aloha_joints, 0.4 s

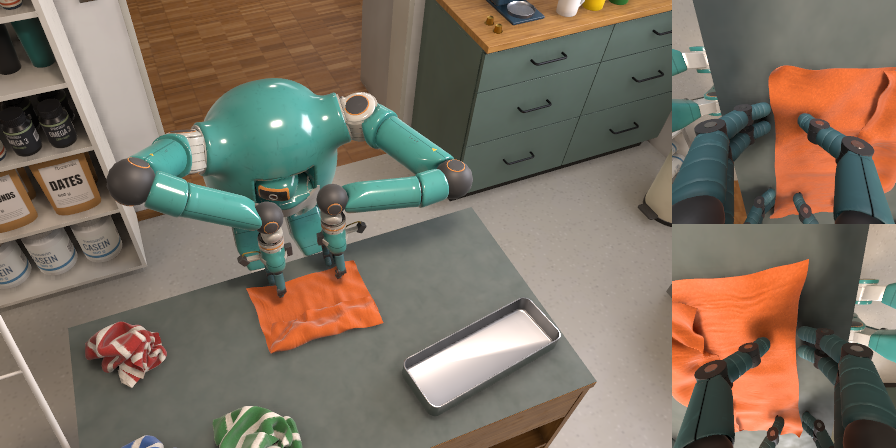R joints 148 57 -117 129 -77 56 91, 390 -95 878, 8 0 -100, -100 1 -8, 30, tips 0 -24 146, 12 23 147, -12 23 146. L joints 107 51 -67 126 -91 94 98, 383 59 878, 7 0 -100, 100 -1 7, 29, tips 0 24 145, 12 -23 146, -12 -22 146. Torso joints 388. Base. Camera 1252 -234 2101, -62 21 -76, 33 94 -1
[1.870, 0.889, -1.178, 2.206, -1.588, 1.635, 1.718, 0.23, 0.000, 0.024, 0.145, 0.012, -0.023, 0.146, -0.012, -0.022, 0.146, 2.586, 0.995, -2.047, 2.255, -1.352, 0.970, 1.590, 0.24, 0.000, -0.024, 0.146, 0.012, 0.023, 0.147, -0.012, 0.023, 0.146, 0.388, 0.000, 0.000, 0.000]

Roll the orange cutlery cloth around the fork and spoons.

[1.862, 0.884, -1.177, 2.164, -1.553, 1.637, 1.690, 0.24, 0.000, 0.024, 0.145, 0.012, -0.024, 0.147, -0.012, -0.024, 0.147, 2.551, 0.997, -2.029, 2.198, -1.261, 0.998, 1.494, 0.24, 0.000, -0.024, 0.145, 0.012, 0.023, 0.147, -0.012, 0.023, 0.146, 0.387, 0.000, 0.000, 0.000]
